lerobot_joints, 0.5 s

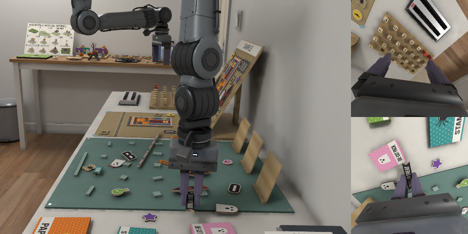R joints -1 79 -97 73 8 6 38, -6 -647 847, 0 0 -100, -81 58 0, 16. L joints 0 0 2 101 0 -101 -2, 430 259 993, 0 0 -100, 0 100 0, 94. Torso joints 738. Base. Camera -387 -1173 1214, 52 81 -29, 85 -53 4
{"right_j1.pos": -1.3, "right_j2.pos": 79.3, "right_j3.pos": -97.2, "right_j4.pos": 72.6, "right_j5.pos": 8.3, "right_j6.pos": 6.5, "right_j7.pos": 38.0, "right_grip.pos": 17, "left_j1.pos": -0.2, "left_j2.pos": 0.0, "left_j3.pos": 2.0, "left_j4.pos": 101.3, "left_j5.pos": -0.1, "left_j6.pos": -101.1, "left_j7.pos": -1.9, "left_grip.pos": 100, "t1.pos": 738.5, "forward.pos": 0.0, "left.pos": 0.0, "turn_left.pos": 0.0}

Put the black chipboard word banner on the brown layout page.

{"right_j1.pos": -1.1, "right_j2.pos": 80.4, "right_j3.pos": -97.0, "right_j4.pos": 75.8, "right_j5.pos": 7.9, "right_j6.pos": 4.5, "right_j7.pos": 37.4, "right_grip.pos": 11, "left_j1.pos": -0.2, "left_j2.pos": 0.0, "left_j3.pos": 2.0, "left_j4.pos": 101.3, "left_j5.pos": -0.1, "left_j6.pos": -101.2, "left_j7.pos": -1.8, "left_grip.pos": 100, "t1.pos": 738.5, "forward.pos": 0.0, "left.pos": -0.2, "turn_left.pos": 0.0}
